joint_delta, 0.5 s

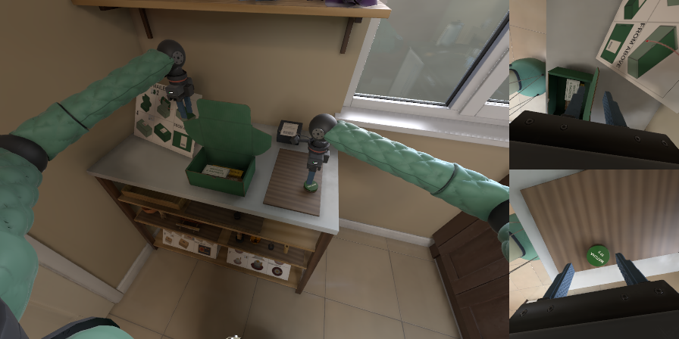R joints 64 39 -72 108 71 -96 -18, 727 -120 98, 0 0 -100, 99 -12 0, 76. L joints 69 51 -57 93 77 -105 -62, 840 391 258, 1 0 -100, 99 -13 1, 34. Torso joints 767. Base. Camera 147 13 669, 70 10 -70, 15 -99 0

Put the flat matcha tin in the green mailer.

R493512499497491511487497 B500500500
